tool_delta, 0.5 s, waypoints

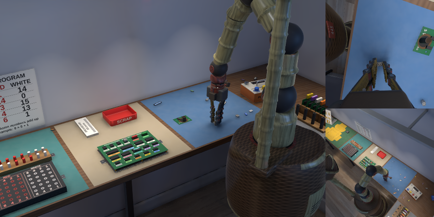R 248 960 1594, 0 100 0, -76 0 65, 18. Base. Camera 990, -1 49 87, 100 1 0

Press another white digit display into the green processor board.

R585545437499500507482
